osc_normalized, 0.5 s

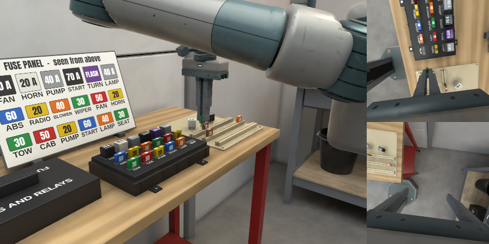R 412 -440 1155, 0 0 -100, 0 -100 0, 128. L 465 97 960, 0 0 -100, 100 3 0, 7. Base. Camera -34 766 1212, 62 -72 -31, -76 -65 1

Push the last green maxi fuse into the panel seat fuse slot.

[0.000, 0.002, 0.001, 0.000, 0.000, 0.000, -1.00, -0.033, 0.307, -0.105, 0.000, 0.000, 0.000, 1.00, 0.000, 0.000, 0.000]
